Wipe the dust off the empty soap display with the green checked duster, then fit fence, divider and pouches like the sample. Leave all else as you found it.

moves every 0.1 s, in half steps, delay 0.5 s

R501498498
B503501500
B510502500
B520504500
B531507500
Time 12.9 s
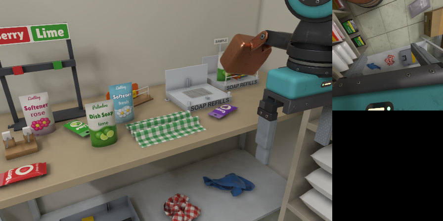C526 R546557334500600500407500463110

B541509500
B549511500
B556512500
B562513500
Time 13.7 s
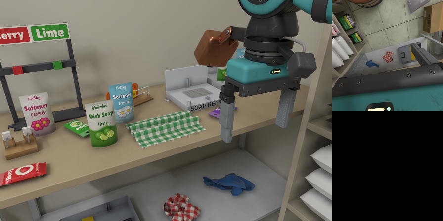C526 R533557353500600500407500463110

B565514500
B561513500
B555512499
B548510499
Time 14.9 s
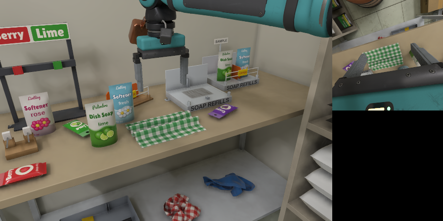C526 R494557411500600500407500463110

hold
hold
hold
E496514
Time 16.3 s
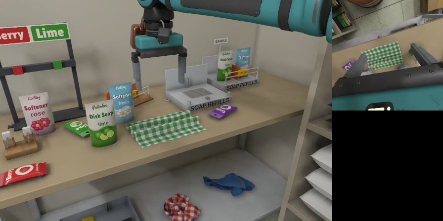C526 R494557411500600500407500463110

hold
hold
hold
hold
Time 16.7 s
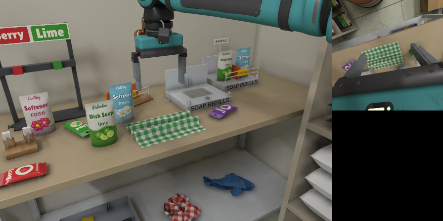C526 R494557411500600500407500463110

R501502503499504502460
R503508508499510502460
R505518515499522504460
R507528522498532506460
R507536530497542508500
R507540533497546510500
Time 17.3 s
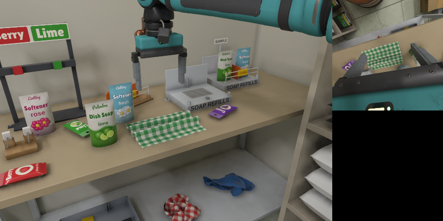C526 R494557411500600500407500463109

R508542537498548510500
R508544538500550510500
R508544537501550510500
R509544538502550510500
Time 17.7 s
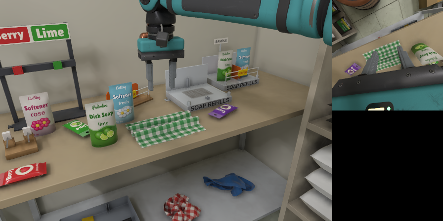C526 R495561414497600499403497477047

R509544538500548510500
R508542537501546510500
R507534531501540508500
R506526523503532505500
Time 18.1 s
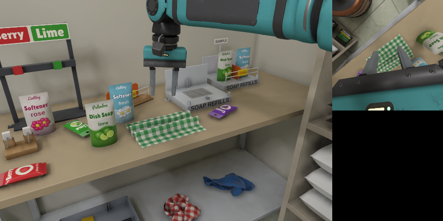C526 R495568420492600499400492504047

R506520519504526505500
R504520518504524505500
R506526521502530506500
R506532530503536507500
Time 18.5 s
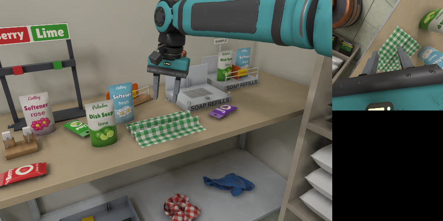C526 R496575426487599502405487528047

R508538536503542507500
R509540538505546509500
R509542539505548509500
R510542539507550507500
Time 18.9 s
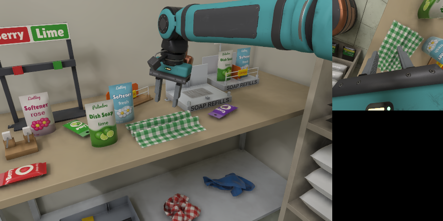C526 R497579429485599506411484542047

R510542541508550507500
R510542540508550506500
R511540541507548507500
R511538537508544506500
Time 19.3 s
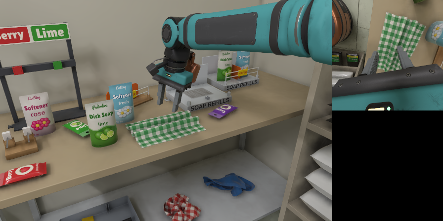C526 R498585435482598511424479561047

R509532529506536505500
R508522521505526503500
R505512512503516502500
hold
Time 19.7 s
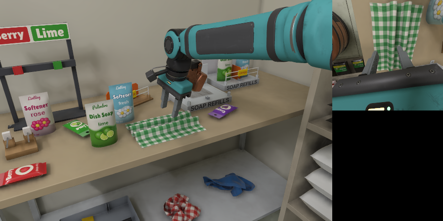C526 R500592442483597520444474578047

hold
hold
hold
hold
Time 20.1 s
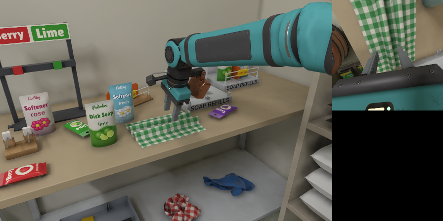C526 R501596446485596525458471586047

hold
R502496496
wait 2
R498508499
R496520503
R492538507
R489552510
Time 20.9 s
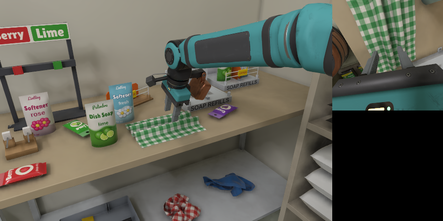C526 R501597446485595526459470586047

R488554512
R490552511
R493542510
R496534509
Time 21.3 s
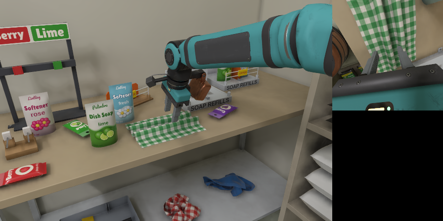C526 R500598447485595526459470586047

R497520505
R499510502
hold
hold
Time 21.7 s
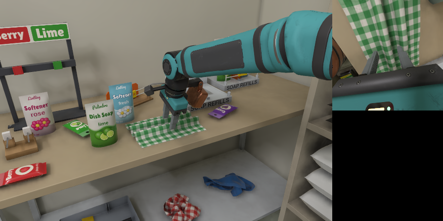C526 R499607449485596526459470586047

hold
R501500498502500501460
R501502498502500501460
R501502498500500500466
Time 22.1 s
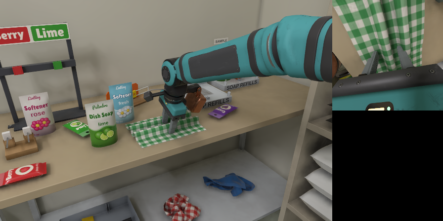C526 R498611450485595526459470586047

R501502498
R501502498500500500500
R501502498
hold
hold
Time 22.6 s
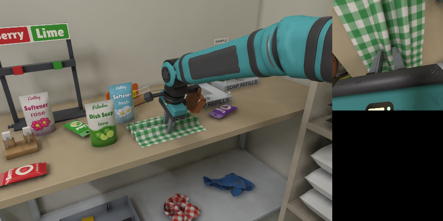C526 R498611450485595526459470586008

hold
hold
R501486498
R502470501
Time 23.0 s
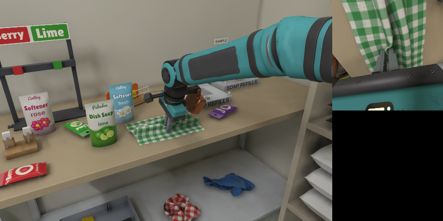C526 R498612450485595526459470586007

R501442503
R505418509
R507396528503500499500
R512384545
R515376562504500497500
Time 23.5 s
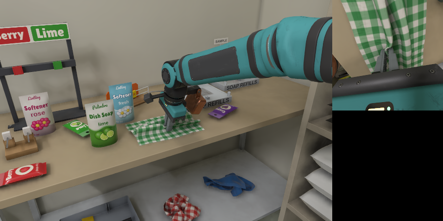C526 R498611450485595526459470586007

R515374571
R516374577504500497500
R517378584
R522386593505500498500
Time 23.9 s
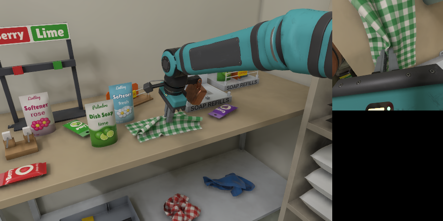C526 R499599452485595526459470586007

R522402597
R521428595
R518454582503500499500
R515476565503500499500
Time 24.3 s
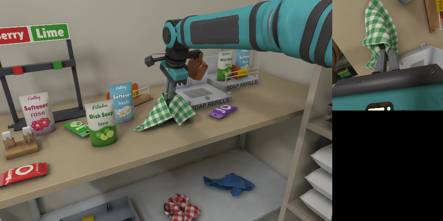C526 R501577465486595528458469586007

R512490553
R513504560504500500500
R515522577
R519544592504502497500
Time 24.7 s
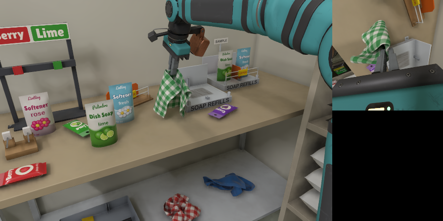C526 R504565478487595529458468585007

R522564600504502497500
R521582597504500497500
R520590590505500498500
R518598585
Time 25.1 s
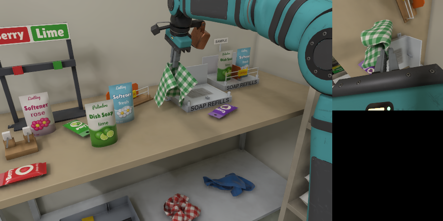C526 R506564488487594530458467585007

R517600578505500498500
R514596565
R510590550
R507580530
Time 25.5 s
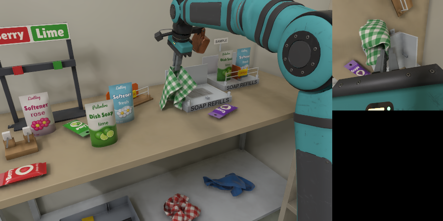C526 R509574503489594531458467584007

R504572513
R503558504
R501544498
R499528497
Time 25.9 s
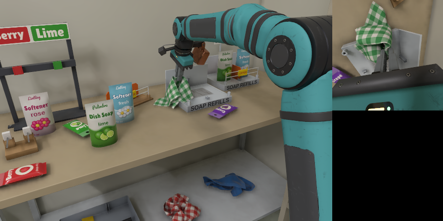C526 R511590515489594533457465584007

hold
hold
hold
R501502498
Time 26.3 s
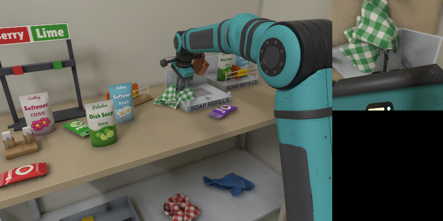C526 R512601518489594534457465583007

hold
R503502499
R512502504
R526502511501500498500
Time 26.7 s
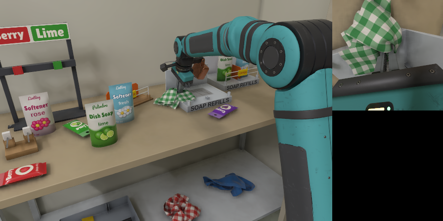C526 R512604518489593534457465583007

R553502525502500496500
R577502535
R594502544503500495500
R601502548501500494500
R605502550502500492500
R605502549
R605502545504502493500
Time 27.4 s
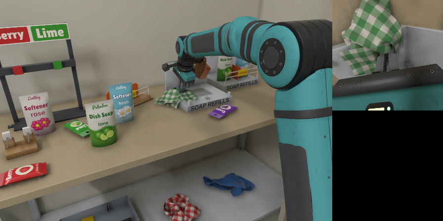C526 R516604520490593534457465583007

R602504539
R585504519501502494500
R564504498500500496500
R538504475
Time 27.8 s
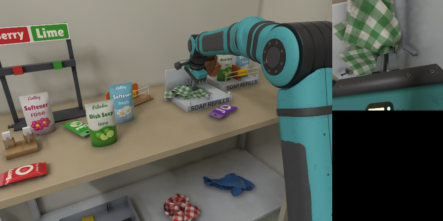C526 R531604528492593535456465583007

R513504459
R475504450498500499500
R441504445496500503500
R414504444
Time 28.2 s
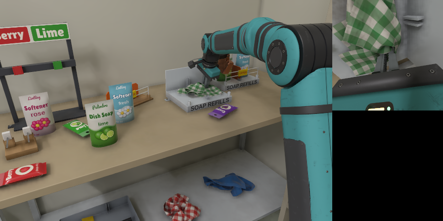C526 R547604533495593536456466583007

R401504444497500505500
R396504444497500505500
R395504446499500506500
R396504445497500505500
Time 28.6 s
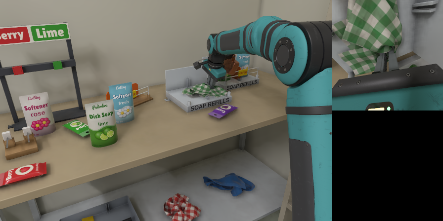C526 R547604527495593536455466583007

R400504445497500505500
R425504445497500505500
R454504445
R489504452
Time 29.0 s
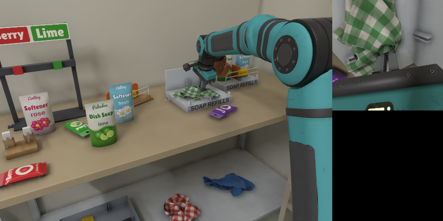C526 R531604518493594535456466583007

R516504461
R548504484499500497500
R575504507
R594504528500500496500
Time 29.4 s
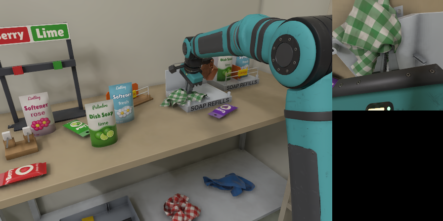C526 R519604511491594534457466584007

R601504539501500494500
R605504545502500492500
R607504549
R606504551502502492500
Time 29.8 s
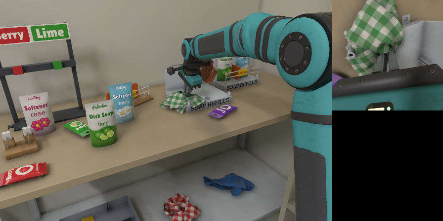C526 R523604507491594534457466583007

R603504550
R585504541503500495500
R565504530503500495500
R541504517
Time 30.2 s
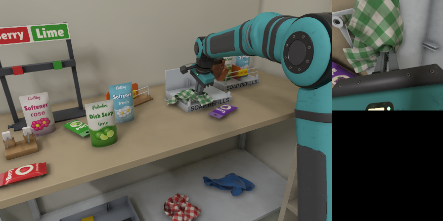C526 R538604513493594534456467583007

hold
hold
hold
hold
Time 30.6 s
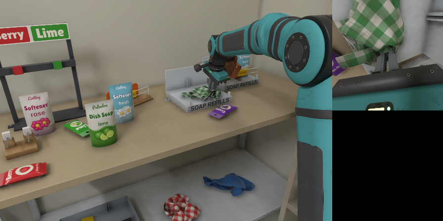C526 R551604519495594534455467583007

hold
R501490498
R501476498
R501448498
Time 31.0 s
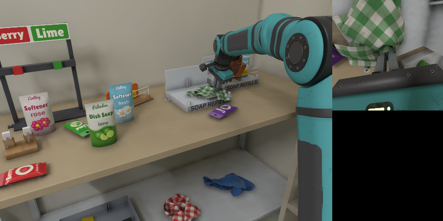C526 R554604521496594535455467583007

R497420494500500500500
R483404477499500502500
R466402459
R448400440498500504500
R437398427497500505500
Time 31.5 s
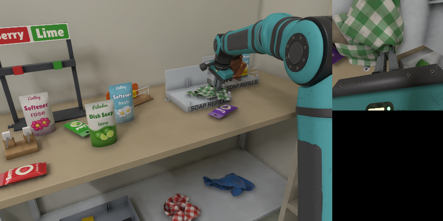C526 R555602521497594535455467583007

R429396416497500505500
R425400410494500506500
R420412403494500506500
R415424399495500506500
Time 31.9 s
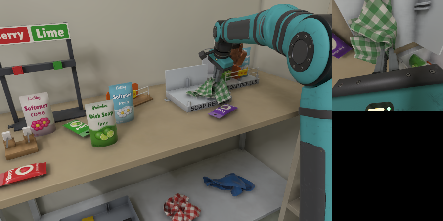C526 R551587517496594534455467583007

R410442395
R411456393497500505500
R420472405497500505500
R434482419497500505500
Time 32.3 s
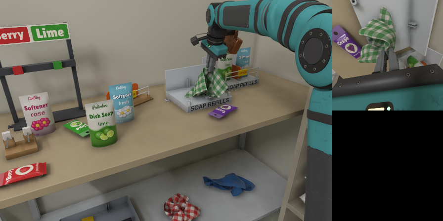C526 R540572504493594533456468584007

R450490439
R460496451496500503500
R453498445496500503500
R443502431496500503500
